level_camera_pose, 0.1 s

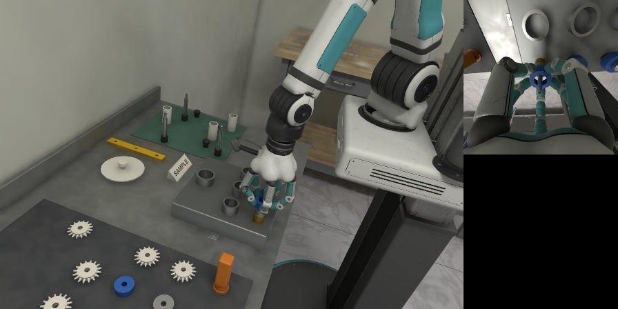R 155 525 623, -2 100 -1, 98 2 19, 32, tips 0 -26 146, 24 -8 146, 14 19 146, -13 18 146, -23 -8 146. Base. Camera 638, 8 54 84, 99 -15 0
R539631406498600499598502519032t500500500i500500500m500500500r500500500l500500500 B500500500

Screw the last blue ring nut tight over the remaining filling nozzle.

R539632406498600499598502519017t500521488i472510482m487478486r516478484l529505483
